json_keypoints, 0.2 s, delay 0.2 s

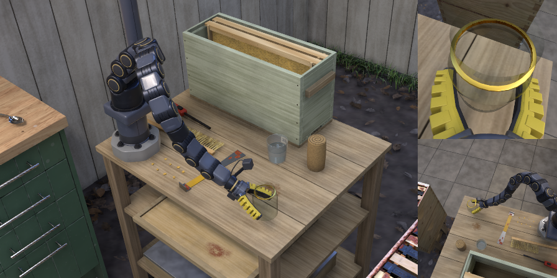R 541 8 56, 83 26 -50, 30 -95 0, 61. Camera 1282 -848 1178, -58 54 -61, 72 69 -8
{"arm": {"points": [441.6, -23.3, 116.0, 528.8, 46.4, 56.2, 553.1, -30.5, 56.4]}}

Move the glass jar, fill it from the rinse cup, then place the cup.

{"arm": {"points": [429.6, -25.9, 99.7, 517.4, 39.5, 40.1, 539.1, -23.9, 40.3]}}
